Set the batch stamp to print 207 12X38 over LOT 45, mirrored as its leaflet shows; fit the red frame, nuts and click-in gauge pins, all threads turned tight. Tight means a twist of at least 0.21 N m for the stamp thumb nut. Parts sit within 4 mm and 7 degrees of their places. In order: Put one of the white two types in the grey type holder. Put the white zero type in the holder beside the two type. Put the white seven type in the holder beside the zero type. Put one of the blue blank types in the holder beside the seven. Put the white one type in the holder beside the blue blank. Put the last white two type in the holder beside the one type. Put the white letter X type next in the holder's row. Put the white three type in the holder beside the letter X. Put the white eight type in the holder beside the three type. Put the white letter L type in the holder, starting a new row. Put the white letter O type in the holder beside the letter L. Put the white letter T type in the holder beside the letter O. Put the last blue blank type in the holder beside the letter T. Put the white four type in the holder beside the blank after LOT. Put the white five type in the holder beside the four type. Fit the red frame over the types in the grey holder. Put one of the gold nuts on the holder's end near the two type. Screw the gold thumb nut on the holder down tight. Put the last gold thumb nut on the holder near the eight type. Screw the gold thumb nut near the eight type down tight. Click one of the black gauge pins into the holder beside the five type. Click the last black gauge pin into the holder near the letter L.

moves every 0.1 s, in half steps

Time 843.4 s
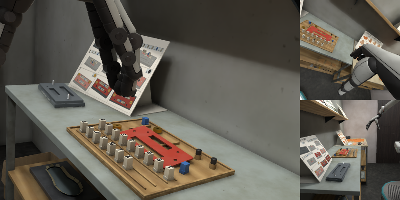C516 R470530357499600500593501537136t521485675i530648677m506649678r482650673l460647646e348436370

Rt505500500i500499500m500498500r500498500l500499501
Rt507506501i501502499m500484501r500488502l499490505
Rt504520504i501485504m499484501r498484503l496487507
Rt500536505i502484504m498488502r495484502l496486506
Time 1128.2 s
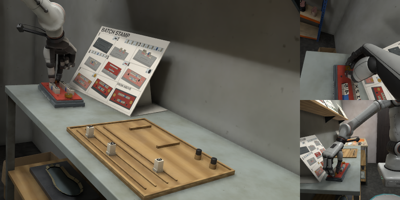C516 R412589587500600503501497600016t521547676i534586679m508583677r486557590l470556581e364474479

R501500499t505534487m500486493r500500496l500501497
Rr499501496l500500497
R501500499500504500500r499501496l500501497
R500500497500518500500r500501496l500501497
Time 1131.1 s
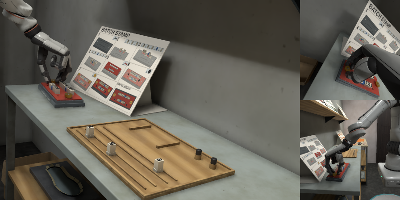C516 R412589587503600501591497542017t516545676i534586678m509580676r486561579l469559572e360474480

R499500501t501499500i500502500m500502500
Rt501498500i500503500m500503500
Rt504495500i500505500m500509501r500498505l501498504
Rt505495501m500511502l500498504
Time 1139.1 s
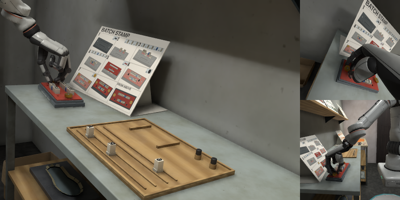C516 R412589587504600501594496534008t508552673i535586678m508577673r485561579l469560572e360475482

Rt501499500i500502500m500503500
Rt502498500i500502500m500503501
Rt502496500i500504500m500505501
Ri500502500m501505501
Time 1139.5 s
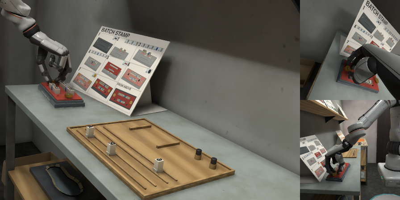C516 R412589587504600501594496534016t509548673i535590677m507581673r485561579l469560572e360475482

hold
Rm501502500
Rr501500500l499500500
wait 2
R499496501499492501500t504495502i499503500m500507503r500499502l501497503
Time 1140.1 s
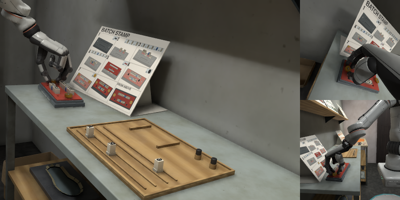C516 R412589587503600501594496534018t510547673i535590678m508583673r486561579l467559572e360475482

R497494503499480501500t508494503m500511505r499497509l503496505
R497496500500460500500t508494502m501513505r499498507l502498505
R500500494500440500500t506496501m501505502l501499504
R501498493501444501500t504498501m500499500r500497505l500501505
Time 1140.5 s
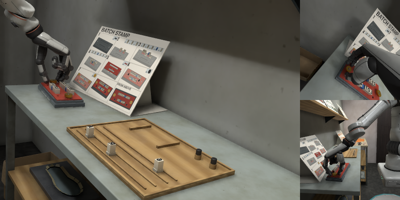C516 R411589588503600501577497564033t519540676i534593678m509596678r486558587l469556578e359474477

R501496496501460501500l500501505
R501496496501472501500r500499504
R501498496503474500500r500501502l501500502
R501498496501474499500r500501502
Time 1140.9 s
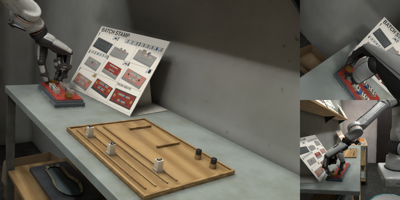C516 R411588588502600502560497580032t521540676i534593678m509593678r486556592l470557583e359474474

R501500496500476500500r500501502l501499501
R500500497501476501500l500499501
R501498499501474501500l500499501
R501498499500476500500
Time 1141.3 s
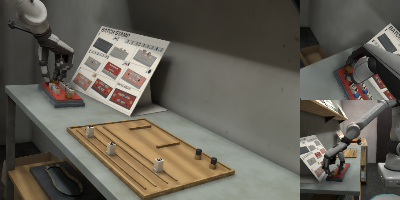C516 R411588588502600502544497590032t521540676i534593678m509593678r486557594l469556584e359474473

R500498497500476500500
R500500497500476503500
R501498499500476503500
R501498499501476501500
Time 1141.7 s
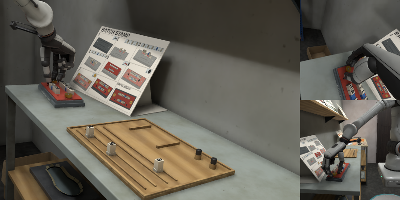C516 R411588587501600502530498596032t521540676i534593678m509593678r486557594l469556584e360474475

R500498497501476501500
R500500497500472500500
R500500497500464500500
R501498496500456500500
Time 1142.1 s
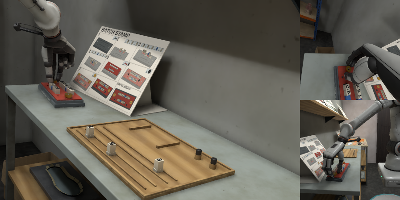C516 R411588587501600503503497600032t521540676i534593678m509593678r486557594l469556584e362474477

R503498497501456501500
R501502499501470501500
R501504499500484503500
hold
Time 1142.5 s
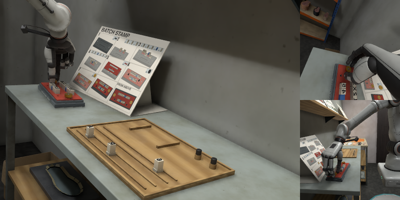C516 R411589587500600503483497599032t521540676i534593678m509593678r486557594l469556584e367475481

hold
Rt500501500i499499500m500499500
Rt500506500i499494500m500493500
Rt500511500i500489500m500489500
Rt500511500i500489500m500489500
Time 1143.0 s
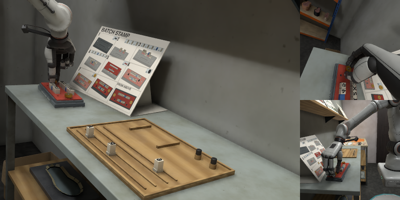C516 R411589587499600503483497599025t521543677i533589678m509589678r486557594l469556584e367475482

Rt500504498i500500499m500499498r500500499
Rt502517493i498496497m500493495r500501496l501501497
Rt503530488i497490495m499487493r500500496l501501496
R499500499t503532487i498487495m499485493r500500496
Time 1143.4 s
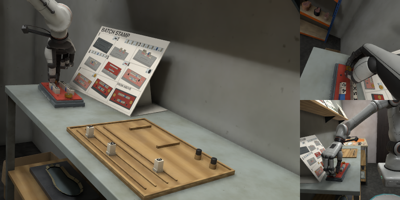C516 R411589587499600503483497599017t522547676i533585677m509587677r486558591l470556582e367475482

Ri498486495m499484493r500500496l501501497
Rt503531488r500500496l501501497
Rr500501496l501501497
Rr500501496l500501497
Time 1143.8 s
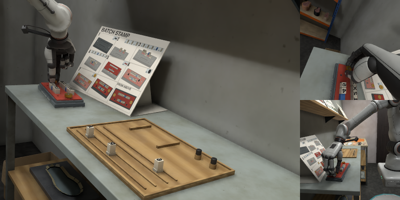C516 R411589587499600503483497599016t521548675i533584677m508586677r486558586l470558578e367475482

hold
Rr500501496l500501497
R500498500500520500500
R499498501500542500500r499501497l500501497
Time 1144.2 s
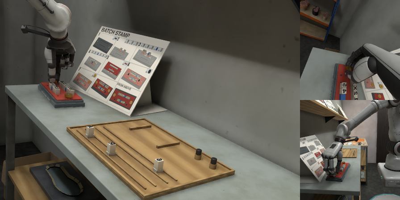C516 R411589587499600503489497599015t521548675i533584677m508585677r486559581l469559574e366475481

R497498500501546499500
R500498500501542499500t506531488i498488496r499502499
R501498501501538499500
R501498501501534499500t510531489r500502499
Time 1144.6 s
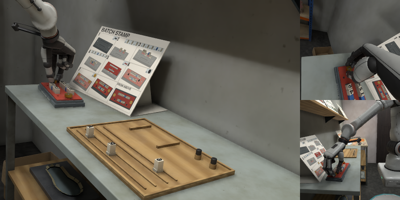C516 R411589587500600503521497598014t515549675i534582676m508587677r485560580l469560572e361474476

R503498500500530497500
R503498500499528499500t514531489m500483493
R504498501500526500500
R506498500501526499500t517531489i497491497m499481492
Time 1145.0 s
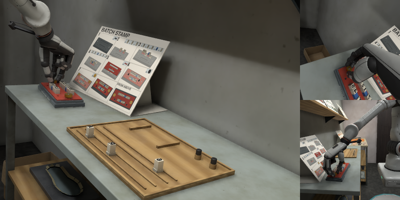C516 R410589587500600502540498592014t512549675i534581676m509588678r486561579l469560572e360474474

R504498498501526499500
R504500498500528500500t520532488
R506500500499528499500
R507500498499528499500t522532488m499480491
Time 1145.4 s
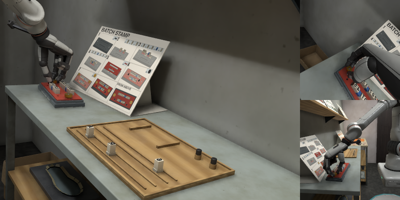C516 R410589588501600503555497583015t511548675i534581676m509588678r486561579l469560572e359474474

R506500497500532500500
R500500500500540500500t521533487i496487495m499484492
R499498501499546499500i496484494m499487494
R500498503499552499500
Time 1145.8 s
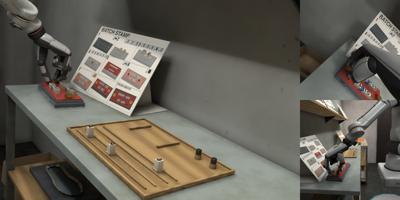C516 R411589587502600502576498566015t521549675i534584677m508585677r486561579l469560572e359474475

R503498503500556500500t513532487i496485494m500485493
R503498500501542499500
R504498498500520497500
Rt501528489i497487495m500479491
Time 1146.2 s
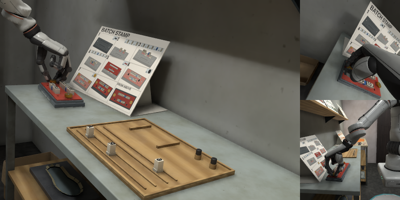C516 R411589589503600502590496543001t535561672i533580676m508586677r486561579l469560572e360474480

Rt491520492i498489496m500483493
Rt491515494
Rt490510496i499492497m500488494r500500502l501499502
Rt491494502i500501500m500497498r500496504l502497504
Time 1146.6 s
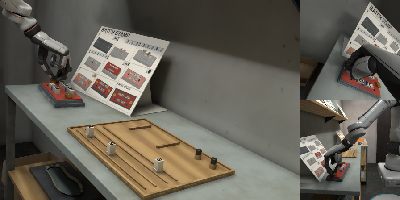C516 R411588589503600502591496542000t536565670i533580676m508584677r486561579l469560572e360474481

Rt488479506i501510502m501506500r500495509l501497509
Rt488475507i501511502m501508501r500498507l500498506
Rt485473506m501508501r500500505
Rt484478503m500503500r500500503l500500502
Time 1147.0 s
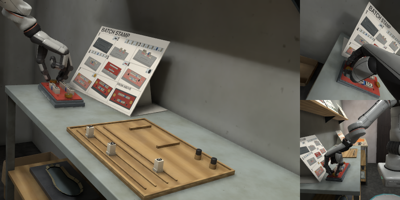C516 R411588588503600502591497542028t526542677i534591678m509592678r486557589l469556580e360474480

Rt492493500r500500503l500500502
Rt496498500m500499500r500500503l501500502
Rt499501500r500500503l501500502
Rt499502500l501500502
Rt500503500l500499502
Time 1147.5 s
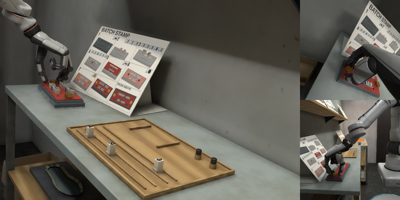C516 R411588588503600501591497542034t519537677i534592678m509592678r486557594l470555584e360474480

Rt500504500
Rt501503500i500499500m500499500
R501484499t502507500i500495500m500495500
R503460497t502507500
R520444478500498500500t502502500i500499500m499500500
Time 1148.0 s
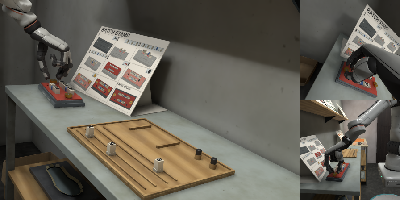C516 R412583588503600501591497542022t521544677i534587678m509588678r486557594l470555585e359474479

R546448449499494501500t502510498i499495499m499496499r500501498l501501498
R571462424499488501500t500502500i499500500m500499500r500501500l501500500
R587480409499486501500r500500501
R593492403499486501500l500500501
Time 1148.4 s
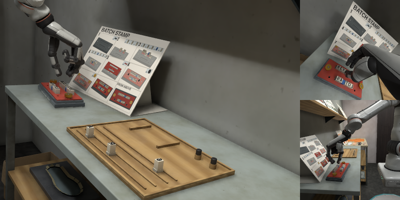C516 R425577573501600501587498549018t521547677i533586678m509586678r486557594l470555584e356474466

R590494406499488501500t500499500i501501500
R586494411499488499500
R578494419499488499500
R574496421499490499500
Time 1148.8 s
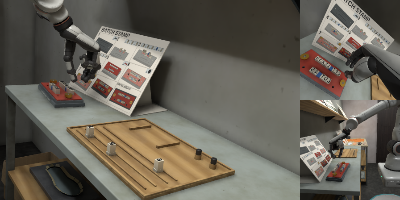C516 R443576555500600501582500557020t521546677i534587678m509587678r486557594l470556585e351474463

R573496425499490499500
R571496427496490499500
R574498421496488499500
R579498415497488500500
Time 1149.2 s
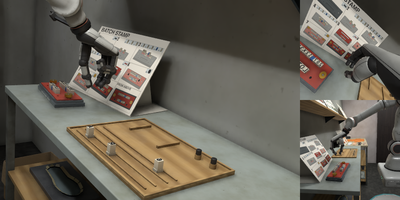C516 R461575536499600500576501565020t521546677i534587678m509587678r486557594l470556585e353474467

R585498412497488500500
R590498409497486500500
R591500405497486500500
R594502402496486499500
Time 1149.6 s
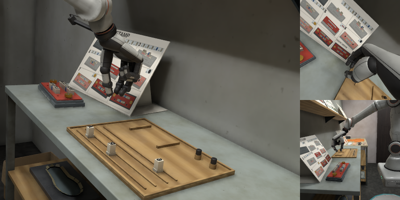C516 R481575516498600499569503572020t521546677i534587678m509587678r486557594l470556585e365474471

R594502402496486499500
R593502403497486500500
R593504403497486500500
R591504405497486500500
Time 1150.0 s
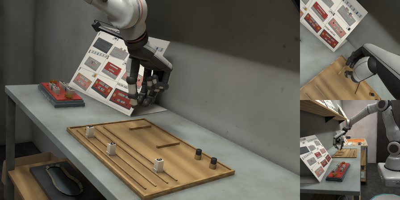C516 R499576498497600497562504579020t521546677i534587678m509587678r486557594l470556585e386478469

R590504403497486500500
R589506405497486500500
R589506408496488499500
R585504412496488499500
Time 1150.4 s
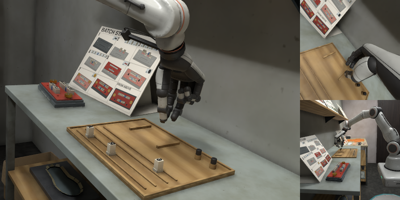C516 R521577474497600495552506586020t521546677i534587678m509587678r486557594l470556585e408490462

R575504420497488500500
R566506430497490500500
R552508445499494499500
R548506452497494497500
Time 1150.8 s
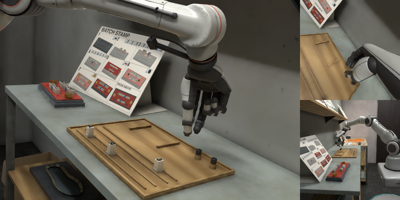C516 R535579460496600494545507589020t521546677i534587678m509587678r486557594l470556585e425507454

R538512461499494499500
R523530475499496499500
R511532488
R503514500
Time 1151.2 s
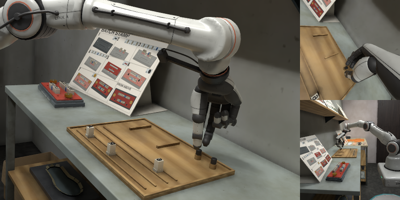C516 R540585455497600494543507590020t521546677i534587678m509587678r486557594l470556585e432519451

R499500501
hold
hold
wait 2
R497496503
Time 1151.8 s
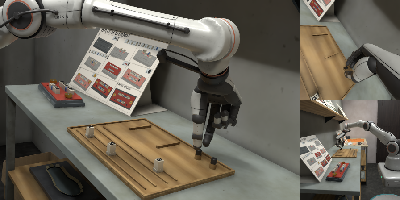C516 R540585455497600494543507590020t521546677i534587678m509587678r486557594l470556585e432518451

R496496504
hold
hold
R500510506499500501500
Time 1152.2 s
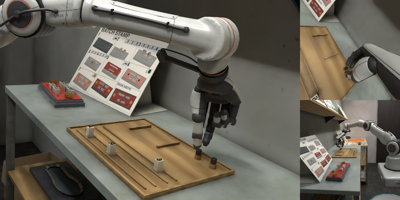C516 R540585455497600493543507590020t521546677i534587678m509587678r486557594l470556585e432518451

R502524510
R502530507
R499524501
R497514500
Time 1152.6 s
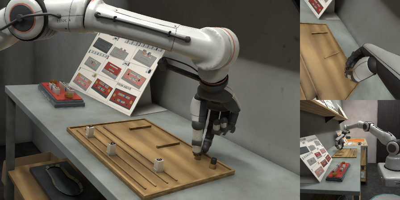C516 R541590457496600493543508590020t521546677i534587678m509587678r486557594l470556585e433519452

hold
hold
Rt500503500i500497500m500498500
Rt500505500i500495500m500495500
Rt500505500i500495500
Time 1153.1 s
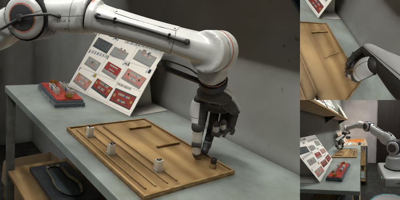C516 R541591457496600493543508590017t521548677i534586678m509586678r486557594l470556585e433519452

Rt500505500i500495500m500495500
Rt500504500i500495500m500495500
Rt500504500i500495500m500501500
Rt500501499i499499499m500499499
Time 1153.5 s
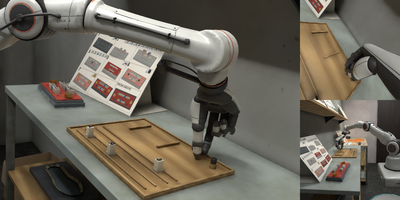C516 R541591457496600493543508590006t521553677i535580679m509581678r486557594l470556585e433519452

Rt501505498i499498498m500497498r500500498l500500498
Ri499498499r500500496l501500496
Rt501505498i499497499r500500496
R497498500t501506499i499496499m500496499r500500496l501501496
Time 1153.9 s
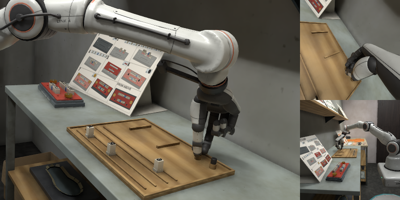C516 R541591457496600493543508590005t521554676i534580678m509581678r486557590l470556581e433519452

Rt501505499r500500496l501501496
Rr500500496
R497494500t501507498i499495499m499495498r500501496l500501497
R497474500i499495498r499501496l500501497
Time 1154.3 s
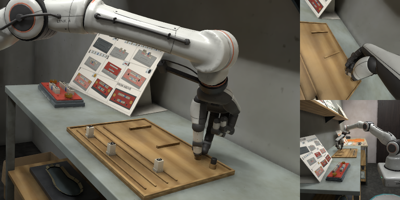C516 R541591457496600493543508590005t521555676i534580678m509581678r487557586l470557577e433519452

R492448503t501506498r499501496l500501497
R473430521t501505499i499497499m500498499l500501497
R453428544r500502498l500501498
R436450559t501505498i499496499
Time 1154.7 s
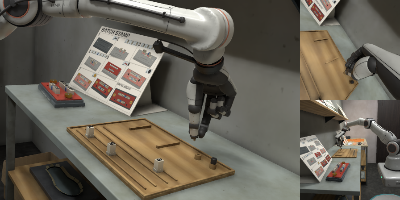C516 R536578461497600493543508590004t521554676i534580678m509580678r486558581l469559573e427509454

R430480563t501506498m500497499r500502499l500501499
R424494569t501508497i499495498m500496498r499502498
R416492578
R404492586i499495498
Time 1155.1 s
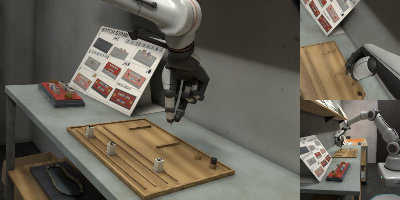C516 R520576476497600493543508590004t521555676i534580678m509580677r486560580l469560572e410492462

R401492589r500501499
R400492590
R400492590
R401494589
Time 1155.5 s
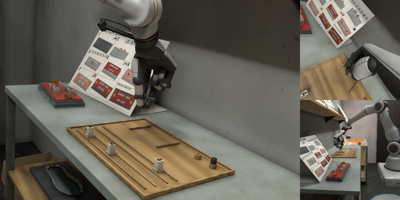C516 R498575495497600492543508590004t521555676i534580678m509579677r486561579l469560572e391480469

R403496587
R403496587
R403496587
R404498589
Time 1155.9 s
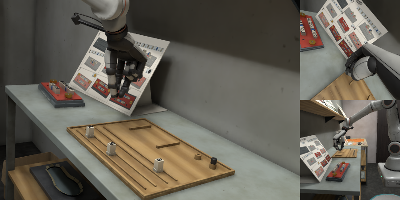C516 R477574515497600492543509590004t521555676i534580678m509579677r486561579l469560572e372475472

R404500589
R403500587
R404500586
R404502589
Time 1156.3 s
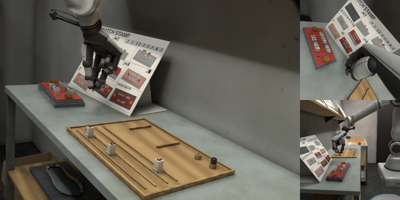C516 R456575534497600491543509590004t521555676i534580678m509579677r486561579l469560572e358474470

R404502589
R405502584
R404504586
R403504590
